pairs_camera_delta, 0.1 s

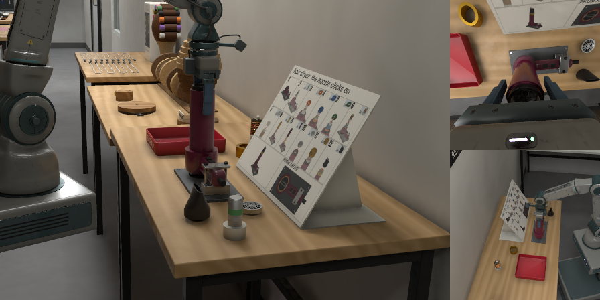R -54 -105 1430, -3 96 27, 29 27 -92, 79. Base. Camera 471, 3 -96 -27

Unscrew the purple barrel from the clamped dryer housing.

position x=+0 y=+0 z=+0 grip=-40 | base forward=+0 left=+0 turn_left=+0.0
